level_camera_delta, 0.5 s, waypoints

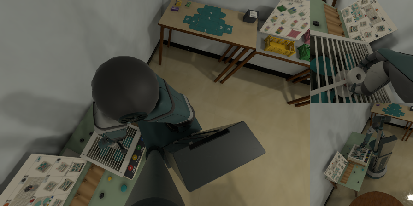R -269 685 3, -1 100 4, -95 0 -31, 42, tips 16 15 124, 24 72 125, 6 72 125. Base. Camera 1573, 0 93 36, 100 0 0

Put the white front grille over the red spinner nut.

R502498502498503499486t501525495i499489497m501489497 B500500500
